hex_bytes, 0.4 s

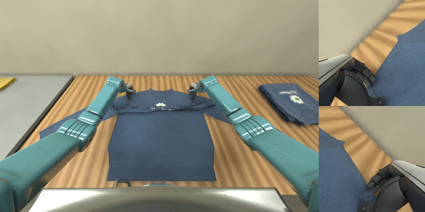R 230 548 522, 0 100 0, 1 0 100, 36, tips 15 22 124, 21 72 125, 4 73 125. L -205 551 522, 1 100 -1, -1 -1 -100, 36, tips 15 -21 124, 21 -73 126, 4 -72 125. Base. Head 0 52. Camera 569, 0 79 62, 100 0 0

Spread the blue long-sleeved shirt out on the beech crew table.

80280B818800800800A148008008008008008008008008007FD7F580D8008008009F1800800800800800800800800800800800800800800
